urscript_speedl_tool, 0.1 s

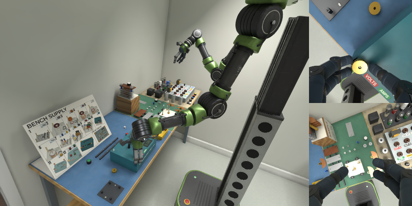R 210 313 1368, -32 93 20, 65 6 75, 42, tips 0 -30 145, 12 29 147, -12 29 146. L -35 661 647, 1 100 -4, -30 4 95, 28, tips 0 23 145, 12 -22 147, -12 -22 147. Base. Camera 1556, 4 46 89, 100 -9 0

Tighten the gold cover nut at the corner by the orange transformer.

speedl(in_tool([0.000, 0.000, 0.000, 0.00, 0.00, 0.00]), a=5) # right
rq_move(171) # right
set_thumb([0.000, 0.000, 0.000]) # right
set_index([0.000, 0.000, 0.000]) # right
set_middle([0.000, 0.000, 0.000]) # right
speedl(in_tool([0.002, 0.011, 0.000, 0.00, 0.00, 0.00]), a=5) # left
rq_move(219) # left
set_thumb([0.000, 0.000, 0.000]) # left
set_index([0.000, 0.000, 0.000]) # left
set_middle([0.000, 0.000, 0.000]) # left
set_base([0.000, 0.000, 0.00])
